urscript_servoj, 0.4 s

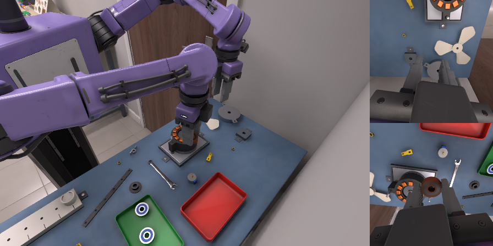R joints 106 4 78 72 78 102 -144, 518 53 160, 0 0 -100, -6 -100 0, 36. L joints 131 40 49 91 -32 -94 -57, 543 235 194, 1 0 -100, -84 54 -1, 32. Torso joints 716. Base. Camera 646 -289 544, -29 67 -68, 91 41 1
servoj([1.8578, 0.0718, 1.3547, 1.2507, 1.3527, 1.7853, -2.5095]) # right
rq_move(158) # right
servoj([2.2789, 0.7014, 0.8623, 1.5931, -0.5530, -1.6454, -0.9925]) # left
rq_move(169) # left
set_torso([0.716])
set_base([0.000, 0.000, 0.0000])

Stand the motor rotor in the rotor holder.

servoj([1.7178, 0.2316, 1.2753, 1.1670, 1.3041, 1.6666, -2.4281]) # right
rq_move(255) # right
servoj([2.1540, 0.6991, 1.1168, 1.8672, -0.6529, -1.6726, -1.6262]) # left
set_base([0.000, 0.000, -0.0002])
